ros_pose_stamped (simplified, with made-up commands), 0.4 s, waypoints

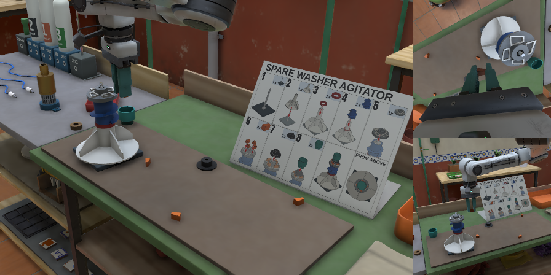R 665 118 220, 0 0 -100, 21 98 0, 19. Base. Camera 39 -763 635, 64 62 -46, 69 -72 1
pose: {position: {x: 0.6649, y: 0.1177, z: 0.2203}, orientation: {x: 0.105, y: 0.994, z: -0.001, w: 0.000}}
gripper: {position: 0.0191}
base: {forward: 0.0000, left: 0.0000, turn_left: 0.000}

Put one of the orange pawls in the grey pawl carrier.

pose: {position: {x: 0.6362, y: 0.1972, z: 0.2456}, orientation: {x: 0.057, y: 0.998, z: -0.002, w: 0.001}}
gripper: {position: 0.0003}
base: {forward: 0.0002, left: -0.0001, turn_left: 0.000}
